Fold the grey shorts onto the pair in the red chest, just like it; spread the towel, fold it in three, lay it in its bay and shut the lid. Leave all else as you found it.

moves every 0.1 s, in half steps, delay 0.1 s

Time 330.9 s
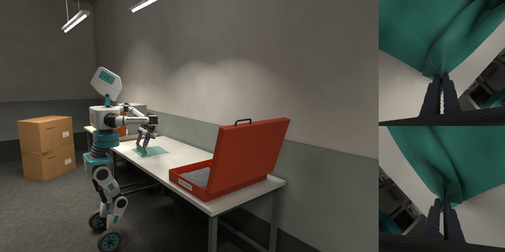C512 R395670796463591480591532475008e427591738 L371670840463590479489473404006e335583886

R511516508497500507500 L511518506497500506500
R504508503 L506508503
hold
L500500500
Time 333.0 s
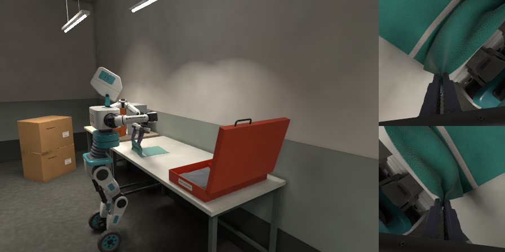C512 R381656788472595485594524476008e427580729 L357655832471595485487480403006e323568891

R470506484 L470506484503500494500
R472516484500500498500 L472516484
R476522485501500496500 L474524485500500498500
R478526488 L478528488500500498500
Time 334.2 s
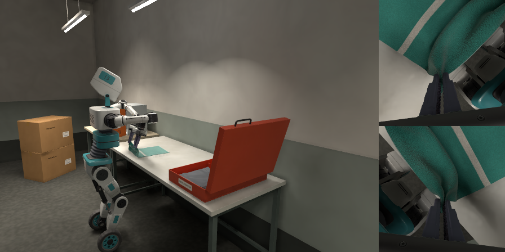C512 R379661787469594483593526476008e427584730 L355662831469593483487478403006e325573891

R537504519494500509500 L537504521494500509500e523510488
R535512519494500509500 L535510519494500511500e525522488
R533518519494500509500 L533516519496500509500e525524487
R531522518494500509500 L533522519496500509500
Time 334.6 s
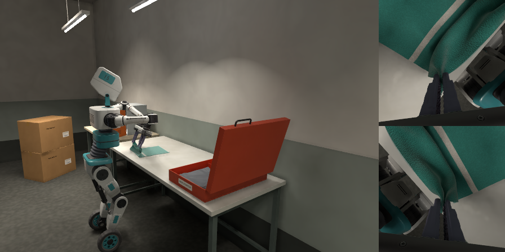C512 R387663792463590479591532475008e427587734 L363663835462590479489473404006e331577888

R529524518496500509500 L531524518494500509500
R530524516496500509500 L528524516494500509500
R528522516496500509500 L526522515497500507500
R524522513496500509500 L524522513497500507500
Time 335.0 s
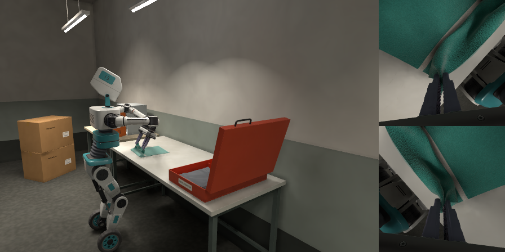C512 R394668795456586476589538473008e426592740 L369668839455586476491469405006e337584884

R522522512495500507500 L522522512497500507500
R520522512495500507500 L522524512497500507500
R517520509497500507500 L517520509497500507500
R511516506 L511516506497500506500
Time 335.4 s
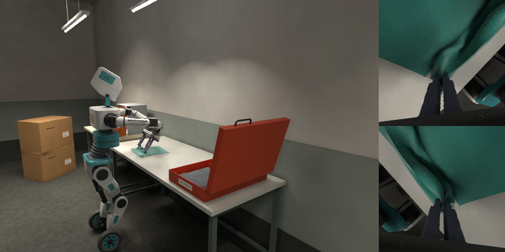C512 R398673798450582472586543472008e425597745 L374673842449582473494465406006e342591879

R506510503500500502500 L507510503
hold
hold
hold
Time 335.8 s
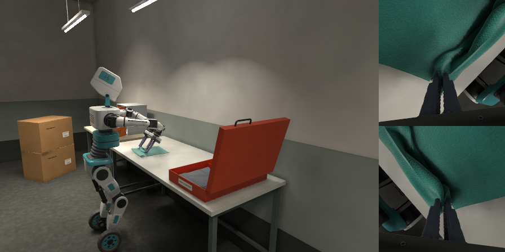C512 R399675799449581472585544472008e424598746 L375675842448581472494464407006e343592878

hold
R502500502
L502500502
R502500500
hold
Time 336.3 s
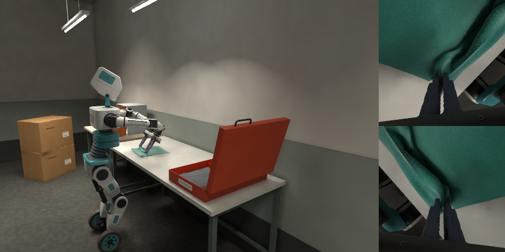C512 R400675799449581472585544472008e424598747 L376675843448581472494464407006e343592878

hold
hold
R493488497 L495490495
R483476491500500498500 L487478491500500498500
R476468487503500496500 L478466488501500494500
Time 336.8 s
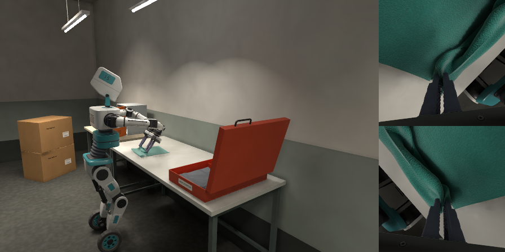C512 R399673798449581472585544472008e425597745 L375673842448581472494464407006e342590880

R470464484503500494500 L470462484503500493500
R469464482503500494500 L469464482503500493500
R467468481505500495500 L467468481501500494500
R465474481503500494500e505474473 L465474481501500494500
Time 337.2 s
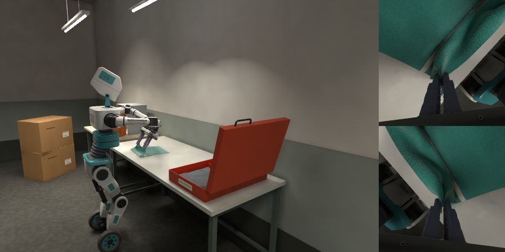C512 R392665795453585474588540473008e427591738 L368665838453585475492467406006e335582886

R463478481503500494500e502476478 L465478479503500494500e486484511
R461482478503500496500e502482478 L461482478503500494500e477474514
R462484476503500496500 L459482478503500494500e475470513
R459486478503500494500 L459486478503500494500e477478512
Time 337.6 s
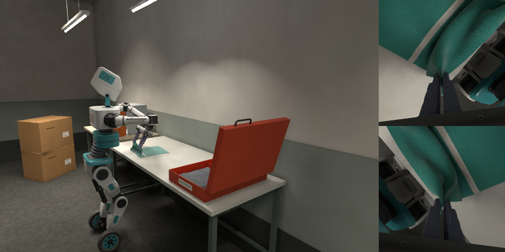C512 R384661790457587477589537474008e427586733 L360661834458588477490470405006e329576889

R461490478503500494500 L461490478503500494500e480484510
R465496479503500496500 L465496481501500496500e484488507
R467504481503500496500 L467504481500500498500
R467514481 L467516481500500498500
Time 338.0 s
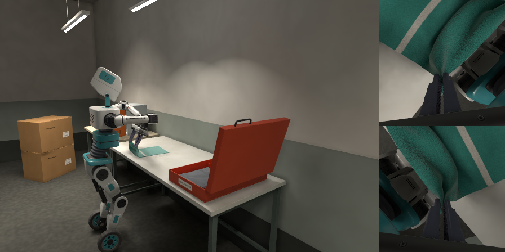C512 R376659785461590479591534475008e427585730 L352659829461590479489473404006e325573891

R469522482500500498500 L467522481500500498500
R472526484500500498500 L472524484500500498500
R476524487500500498500 L478524488502500498500
R487516493 L487516493
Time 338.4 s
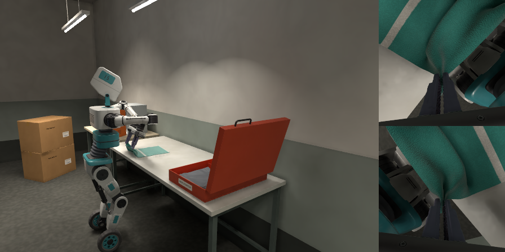C512 R369664781463591480591532475008e427587730 L345664825463591479489474404006e325575892

R498506500500500502500 L498508498498500502500
R513500507497500506500 L513502507497500506500
R528498514497500507500 L526498515497500507500
R537498519497500507500 L537496521495500507500
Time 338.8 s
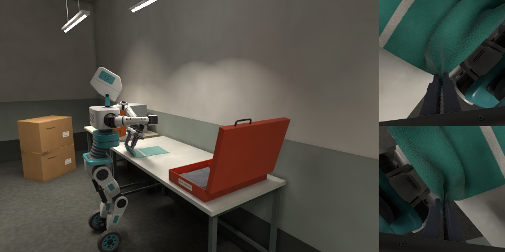C512 R370665782460589479590534474008e427588730 L346666826460589479489472404006e326577891

R541498522495500507500 L541496522495500507500
R538498524494500509500 L539498522496500509500
R535500521494500511500 L537502521496502511500
R535506519494500511500 L535508519494502511500
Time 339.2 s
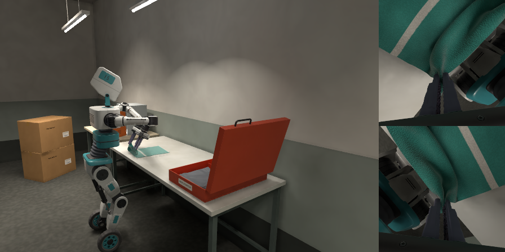C512 R378665787454585475588539473008e427591733 L355665831454585475492468406006e330581889

R535514519494500511500 L533512519493500513500
R533516519493500513500 L533516519493500513500
R529518518493500513500 L531518516493500513500
R528518516494500511500 L528518516494500511500
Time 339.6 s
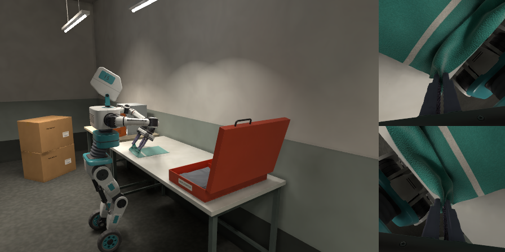C512 R386668791446579471583546470008e426596739 L362668835446579471495462408006e337588884

R526518515494500511500 L526518515494500511500
R524518515494500511500 L524518513494500511500
R522518512494500509500 L522518512496500509500
R515516507497500507500 L517516509497500507500
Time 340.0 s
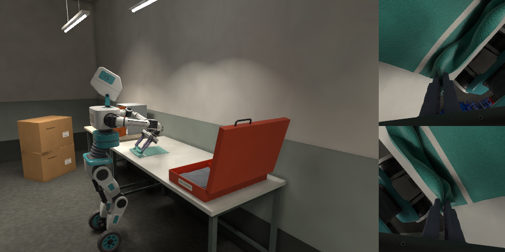C512 R392672794439572467579552468008e424601746 L368672838439572467499457410006e343595878

R509510506499500506500 L509512506497500506500
R506506503499500504500 L504506503
hold
R500500500
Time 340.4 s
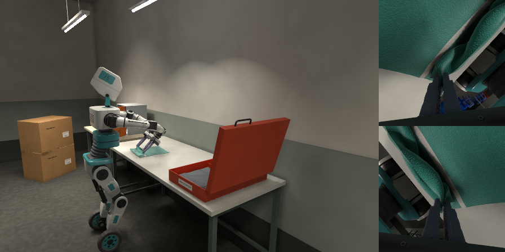C512 R394674795436569466577555467008e423603749 L370674839436569465500455411006e345598875

hold
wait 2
R500500500500500500504 L502500500500500500506
R500500500500500500514 L502500500500500500515
R502500502500500498500
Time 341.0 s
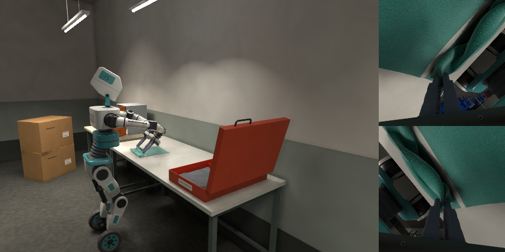C512 R394674795436569466577555467008e423603749 L370674839437569466500456410006e345598875

R504500503500500498528 L502500500500498498521
R504498503 L504500501
R506498503500500498538 L506498503502500498510
R509500504503500494500 L509498506503500494500
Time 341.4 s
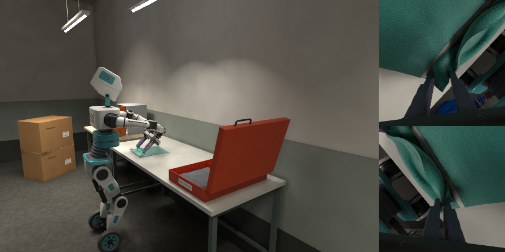C512 R394674796437570466578554467016e423602749 L371674840438570465500456410044e345597875

R517500507506500491524 L517498509506500489505
R531496516509500483500 L531496520509500483500
R546494523510500478503 L543496531510500480503
R550494524513500476500 L545494531513500476500
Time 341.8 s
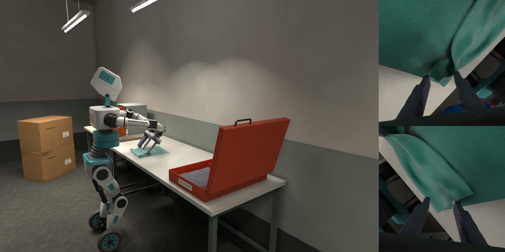C512 R400673799445578470583547470054e424598748 L376673843445578470496461408053e344593876

R547492521513500474500e506466489 L543492529515500474500e492458509
R545488519515500474500e507464487 L542488526513500474500e490458510
R543484519515500474505e505464483 L538484526513500474505e482464517
R539482518514500472500 L536482525514500472500
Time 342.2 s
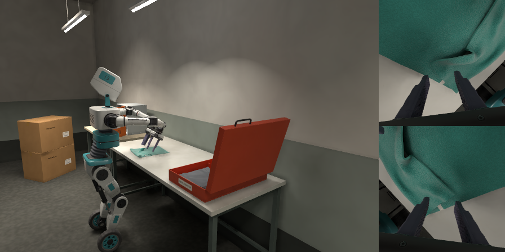C512 R410671803461590479591533475059e425591745 L385671849461590478489472404058e342585879

R535478517514500472505 L532478525516500472505
R534470515515500474500 L528470522515500474500
R532462512515500474504 L527464519513500474505
R528454512515500474500 L525454519513500474500
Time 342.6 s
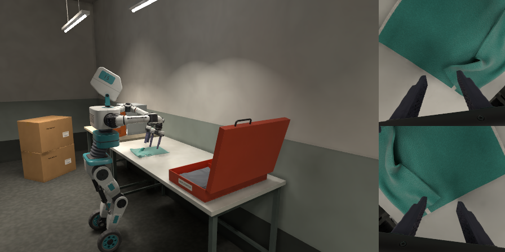C512 R418665807481598489596516477068e426583740 L392665855480597489485486402068e336576883

R525448509513500474503 L521448516513500474500
R519454506510500480500 L516454511510500480500
R513466505507500485500 L511466508507500485500
R507484503503500493500 L505482505
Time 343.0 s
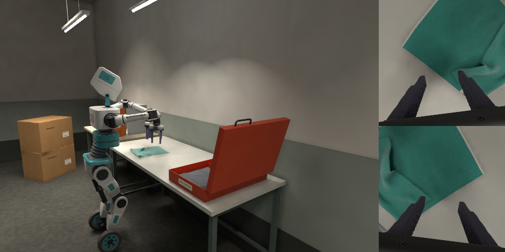C512 R423655809498600498598501478071e426576735 L396655858498600498484498401068e330568886

L502494500502500498503
R500500500
hold
hold
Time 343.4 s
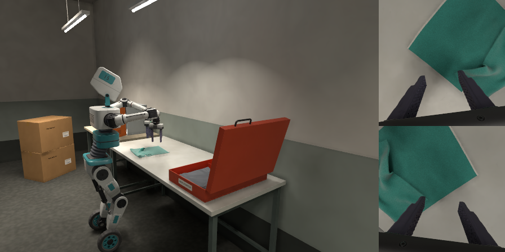C512 R424653809500600499598500478071e426575735 L397653858500600500484500401071e330567886

hold
hold
R488512500504498499492 L494512491499502496491
R474524499508496500478 L487524481498506491478
R462536497513494498500 L481536474496510489500
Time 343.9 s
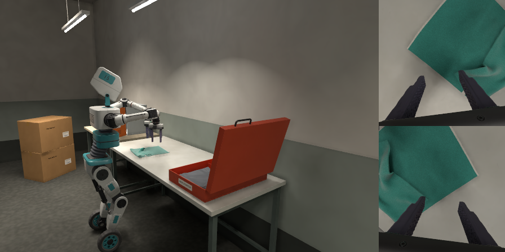C512 R422655809501600502598500479071e426576733 L396655857502600500482500402071e328568887

R458542496517492497473 L480542468495512485464
R458544496519490498500 L480544468495512485500e478510518
R460542498518490500486 L479540470495512485464
R466540497516492499500 L483540472495514483500
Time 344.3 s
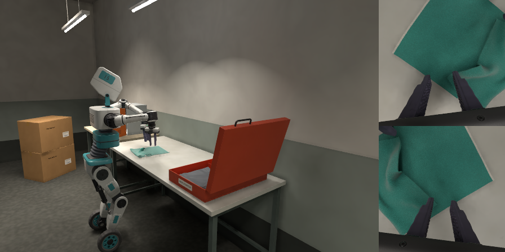C512 R413664808502599514599500486025e427581726 L392664850513599496473499404025e324571891

R472538499515492499495 L486538477495512485495
R476536497511494498500 L485536481496508491500
R480536496506498499496 L487536485499504496497
R483536495e502516500 L486536489
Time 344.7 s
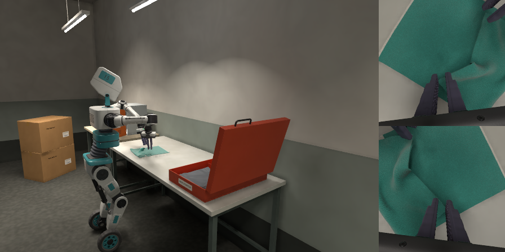C512 R407673808502597524600500491012e427587723 L388673845522597491466499406012e321575894

R485534495e501508504 L487534491
R491528496e501512504 L493528495
R496522499e501512504 L496522497
R500516500 L500514498
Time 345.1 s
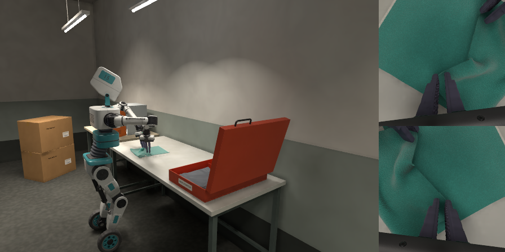C512 R404680807502597524600500491012e428589724 L386680843522597492466500406012e323578893

R500512500500500500503 L498514500500500500503
R500508500500500500497 L500510500500500500497
hold
hold
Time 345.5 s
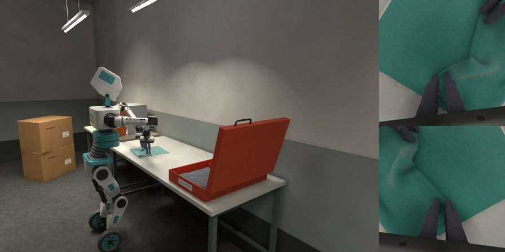C512 R404682807502597524600500491012e428590725 L386682843522597492466500406013e323579893

hold
R500504500 L500504502
hold
hold
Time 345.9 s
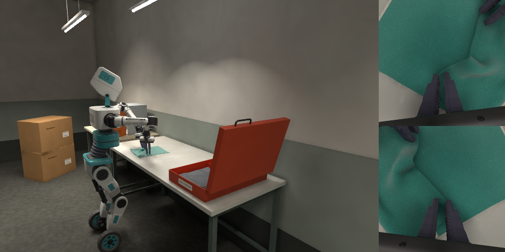C512 R404682807502597524600500491009e428590725 L386682843522597491466500406010e323579893

hold
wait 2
R503504494 L497504507
R508504491 L495504513
R508504489 L495504515500500500500
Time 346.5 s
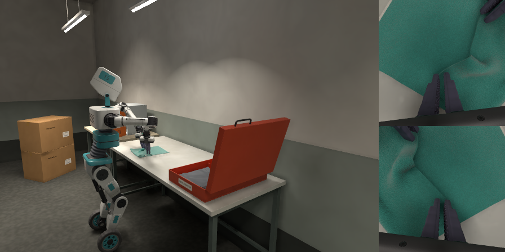C512 R404682806502597525600500491009e428590724 L386682844522597491466499406009e322580894

R508504489 L495504517
R510504490 L493504517
R511504488 L492504519
R511504488 L494504519e491496504
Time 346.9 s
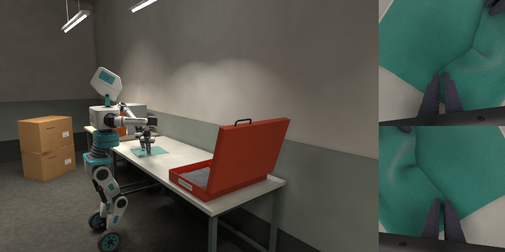C512 R406682805502597525600500491009e427590721 L385682847523597491465499406009e319580896

R511504488 L495504517e493494503
R511504488 L494504519e491498504
R511504488 L494504519e489500506
R511504488 L493504517e491500504
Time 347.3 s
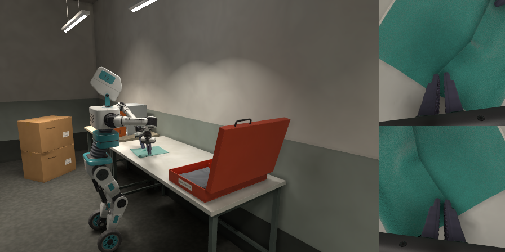C512 R407682803502597525600500491009e427590719 L384682850523597491465499406009e317579896

R510504490 L493504517e491498502
hold
R505504495
hold
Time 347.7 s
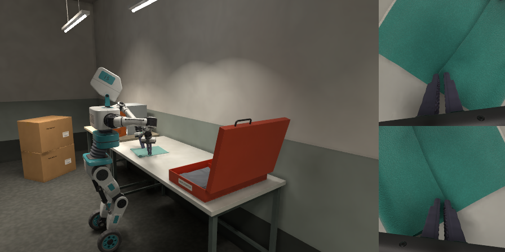C512 R408682802502597525600500491009e427590718 L383682851523597491465499406009e316579897

hold
R505490497498506500504 L500492508502496502503
R506476499498510502510 L502478511502490502509
R507464503498516502500 L504464509500484502500
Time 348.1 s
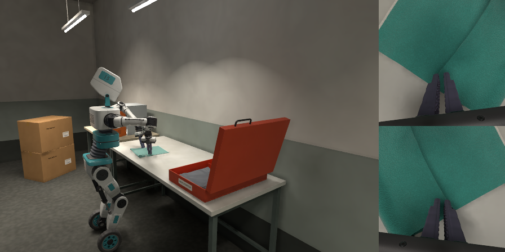C512 R409679802502597524599501487010e427589717 L383679853522597492469499405009e315577897

R509460506498520502515 L507458505499480504515
R511466506497526504500 L511466508499474506500
R517476507495532505507e501482515 L514478513497468506507
R522482510495534505500 L518482514497466504500
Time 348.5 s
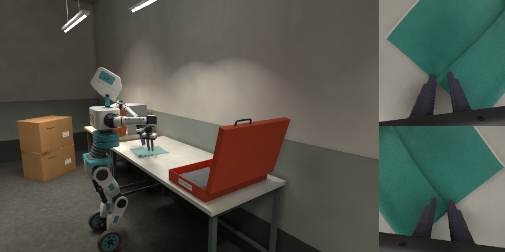C512 R412672803504598521594503467032e427585719 L386672855520598495488497401031e316574896

R524486511497534506506 L517484516497466506507
R529488508497536504500 L519486516497466506500
R531488508497536504507 L523488517499466506506
R533488510497536506500 L525490519499466506500
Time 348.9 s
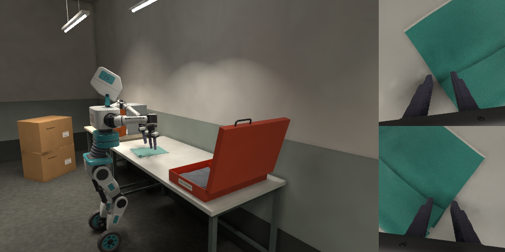C512 R418669805506598517582505443045e427584722 L390669858517598498515495401044e319572894

R534490513497536506507 L525492519497466504507
R534492513495534503500 L525494519497466504500
R534494513495534503506 L525494519499466506506
R532496512497536504500 L525496517499466506500
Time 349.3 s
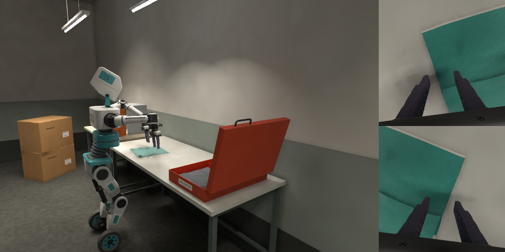C512 R426667808506599512563506422058e427583726 L396667863513599500541494409057e323572892

R530500514497536504504e499496526 L525498517497464506505
R530502516497536506500e498496530 L525500517497464506500
R530502516497534506505 L526502515499466504504
R528506516497534504500 L526506515499466504500
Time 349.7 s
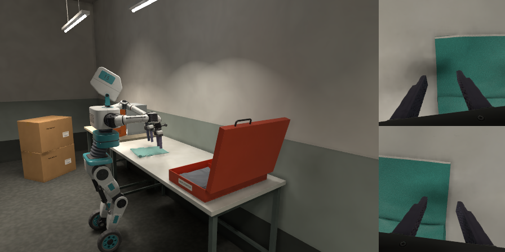C512 R432667811505600508539505408067e427583732 L401667866509600501565495424066e329573889

R527508517497536504504 L528510516497466504504e528508481
R527512517495536503500 L528512514497466506500
R527514517495534503504 L530514514499466506504
R527516517497534504500 L530516512499466504500
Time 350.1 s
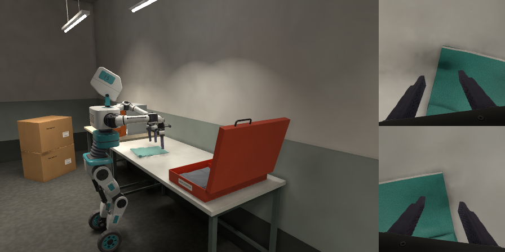C512 R438669815503600503512503401075e426585740 L408670869504600501583497444074e336577884

R529518520497536504504 L530518512497466504505
R529520520497536504500 L530522512497466506500
R527522519497534504500 L532522514499466506500
R521520516497526504500 L526518511500472502500
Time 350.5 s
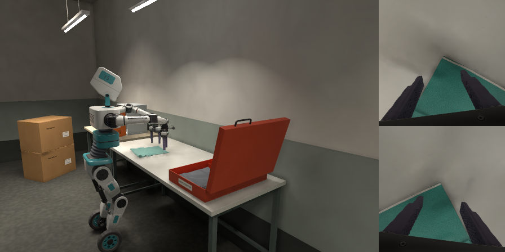C512 R445674819500600500484500401079e424590749 L414674872500600500595500468079e343583877

R516514513500518502500 L517514505500482502500
R507506507500510500500 L509508504500492500500
R502502502500504500503
R500500500
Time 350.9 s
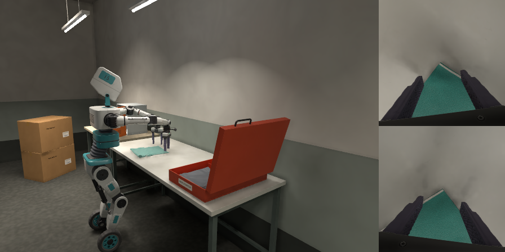C512 R447676821499600500475499403079e423592752 L417676873499600499597500477079e346586875

hold
hold
hold
hold
R500510500500500498500 L498510498500498500500
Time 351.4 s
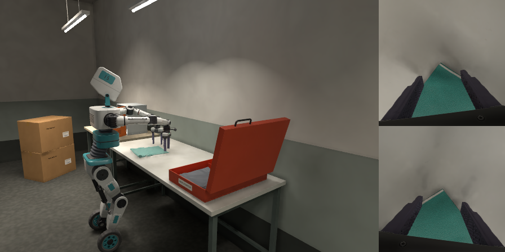C512 R447676821499600500475500403082e423592752 L417676873500600499597500476079e346586875

R498520502 L497520493
R498526502 L497528493
R498528502500498498500 L499528494502500500500
R498526502 L499524496
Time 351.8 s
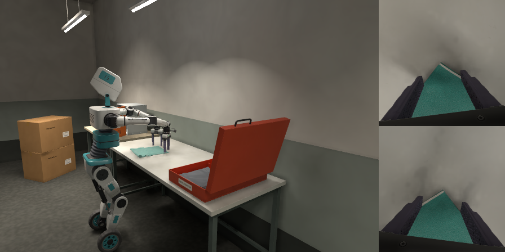C512 R446681821500600500476500403082e422594753 L416681872499600500597501477079e346589874

R498518502 L498518498
R500512500 L500512500
R500508498500500500497 L500508500
R500506498500500500496
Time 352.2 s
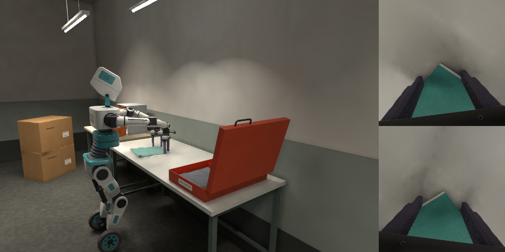C512 R446683822501600500476500403082e422595753 L416683872500600500597500477079e346590874

R500506500500500500509
hold
hold
hold
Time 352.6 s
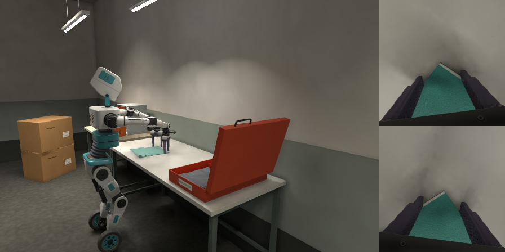C512 R446683822501600500476500403081e422595753 L416683872500600500597500477079e346590874

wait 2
R500506498500500500490 L500508500500500500490
R500506500500500500490 L500508500500500500490
R500508500500500500490 L500508500500500500490
hold
